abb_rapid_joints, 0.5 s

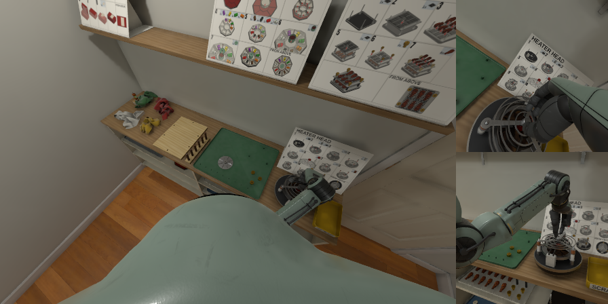R joints 63 7 108 15 -81 -22, 376 -430 1035, 0 0 -100, 78 -63 0, 24, tips 19 35 148, 31 77 150, 8 77 150, -13 48 80. Torso joints 839. Base. Camera 101 -8 1807, 56 -5 -83, -10 -100 0
MoveAbsJ [63.1,7.1,107.9,14.8,-80.9,-22.0], vmax, fine, tool0;
g_MoveTo 23.6;
Set_thumb [19.4,34.7,148.4];
Set_index [30.9,77.4,150.1];
Set_middle [7.6,77.3,149.7];
Set_ring [-13.4,48.0,79.9];
Set_torso [839.1];
Set_base [0.0,0.0,0.0];

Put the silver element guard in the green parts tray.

MoveAbsJ [63.7,7.4,107.5,14.8,-80.4,-22.4], vmax, fine, tool0;
g_MoveTo 23.2;
Set_thumb [19.5,34.8,148.5];
Set_index [30.9,76.8,150.1];
Set_middle [7.6,77.1,149.7];
Set_ring [-13.3,48.0,79.6];
Set_base [0.2,0.0,0.0];
